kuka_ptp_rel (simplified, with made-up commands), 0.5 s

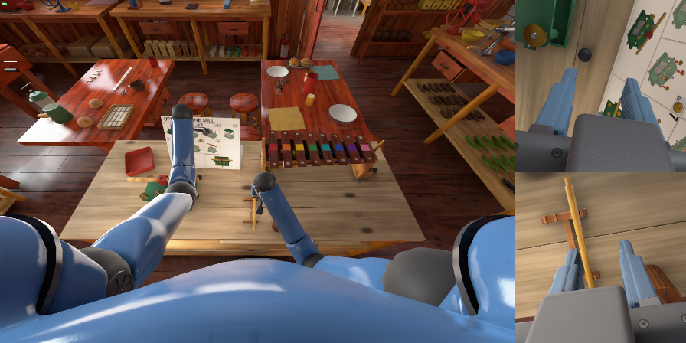R joints -32 3 110 -6 -103 30, 435 -24 938, 21 0 -98, 0 -100 0, 39. L joints 7 38 72 -15 -108 81, 637 343 1021, -1 24 -97, 100 6 0, 48. Torso joints 762. Base. Head 0 57. Camera 100 2 1674, 54 0 -84, 0 -100 0

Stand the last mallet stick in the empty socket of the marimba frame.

R: PTP_REL {A1 0.17, A2 -0.12, A3 0.14, A4 0.09, A5 0.03, A6 -0.13}
L: PTP_REL {A1 -0.14, A2 -0.03, A3 0.14, A4 -0.09, A5 -0.12, A6 0.09}
SET_base({forward 0.1, left 48.0, turn_left -0.11})
